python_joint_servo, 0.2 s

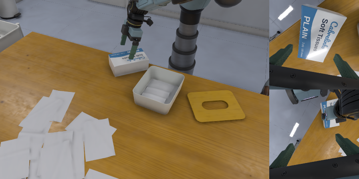R joints 107 11 -88 86 -73 96 -103, 421 12 1115, 0 0 -100, 0 100 0, 110. L joints 105 31 -127 121 68 -59 96, 399 131 884, 27 0 -96, 1 100 0, 110. Torso joints 286. Camera 689 985 1489, -26 -68 -69, -94 35 1
right.servo_j([1.873, 0.184, -1.532, 1.505, -1.279, 1.682, -1.799])
right.gripper.move(0.110)
left.servo_j([1.832, 0.536, -2.216, 2.120, 1.185, -1.029, 1.680])
left.gripper.move(0.110)
torso.move(0.286)

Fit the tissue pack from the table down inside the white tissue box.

right.servo_j([1.875, 0.184, -1.530, 1.503, -1.277, 1.684, -1.799])
left.servo_j([1.740, 0.541, -2.197, 2.099, 1.101, -1.053, 1.690])
torso.move(0.284)
